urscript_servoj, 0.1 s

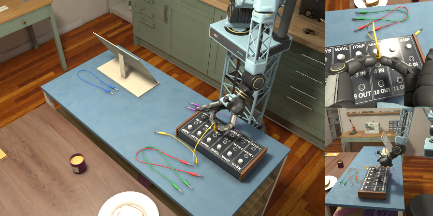R joints -56 38 0 128 67 -38 73, 540 415 127, 72 3 -70, 2 -100 -1, 5, tips 0 -17 159, 30 121 160, 0 11 161, -30 126 155. Torso joints 591. Base. Camera 1332 1197 1325, -38 -60 -70, -84 54 0
servoj([-0.9707, 0.6648, -0.0058, 2.2340, 1.1612, -0.6715, 1.2793])
rq_move(247)
set_thumb([0.000, -0.017, 0.159])
set_index([0.030, 0.121, 0.160])
set_middle([0.000, 0.011, 0.161])
set_ring([-0.030, 0.126, 0.155])
set_torso([0.591])
set_base([0.000, 0.000, 0.0000])

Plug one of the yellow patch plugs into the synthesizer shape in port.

servoj([-0.9605, 0.6767, 0.0018, 2.2394, 1.1255, -0.6764, 1.3212])
rq_move(255)
set_thumb([0.000, -0.008, 0.153])
set_index([0.030, 0.126, 0.156])
set_middle([0.000, -0.003, 0.152])
set_base([0.000, 0.000, 0.0004])
